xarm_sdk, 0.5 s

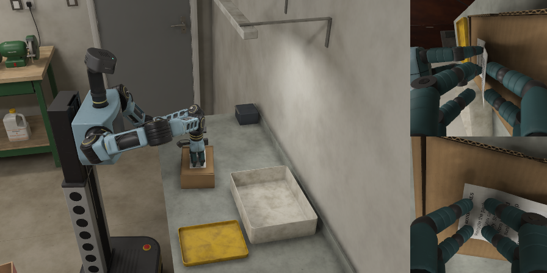R 462 -14 95, 0 0 -100, -22 98 0, 11, tips 19 -14 131, 19 14 131, -19 11 130, -19 -14 131. L 458 71 119, 1 -93 -38, 0 38 -93, 10, tips 19 15 131, 19 -11 130, -19 -11 131, -19 14 130. Base. Camera 522 -1576 1222, -1 85 -53, 100 0 -2
right.set_servo_cartesian([461.7, -13.9, 95.0, 180.0, -0.1, -167.2])
right.set_gripper_position(86)
right.move_thumb(18.6, -13.6, 130.9)
right.move_index(18.6, 13.9, 131.4)
right.move_middle(-18.6, 10.8, 129.7)
right.move_ring(-18.6, -14.3, 130.9)
left.set_servo_cartesian([458.4, 70.5, 119.2, -112.1, 0.4, -179.4])
left.set_gripper_position(78)
left.move_thumb(18.5, 15.4, 130.7)
left.move_index(18.6, -11.1, 130.3)
left.move_middle(-18.6, -11.4, 130.5)
left.move_ring(-18.6, 14.4, 130.2)
base.move(0.0, 0.0, 0.0)

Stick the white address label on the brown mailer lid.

right.set_servo_cartesian([461.4, -14.1, 84.5, 180.0, -0.3, -167.2])
right.set_gripper_position(87)
right.move_thumb(18.6, -13.7, 130.8)
right.move_index(18.6, 14.1, 131.4)
right.move_middle(-18.6, 15.4, 131.7)
right.move_ring(-18.6, -14.0, 130.9)
left.set_servo_cartesian([458.1, 70.1, 119.3, -112.1, 0.4, -179.4])
left.set_gripper_position(79)
left.move_thumb(18.5, 15.5, 130.8)
left.move_index(18.6, -10.4, 130.4)
left.move_middle(-18.6, -11.5, 130.5)
left.move_ring(-18.6, 14.3, 130.4)
base.move(0.0, 0.2, 0.0)
